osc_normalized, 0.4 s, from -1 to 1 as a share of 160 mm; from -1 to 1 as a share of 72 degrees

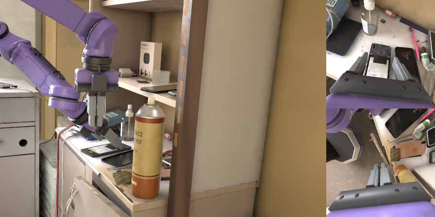R 519 -151 148, 0 -1 -100, 99 -17 1, 7. L 633 43 37, 71 22 -67, 29 -96 -1, 71. Camera 237 -937 350, 50 84 -19, 86 -50 7

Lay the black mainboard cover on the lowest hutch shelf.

[0.000, 0.000, 0.000, 0.000, 0.000, 0.000, 0.99, 0.058, 0.012, -0.019, -0.006, 0.010, -0.002, -0.39]
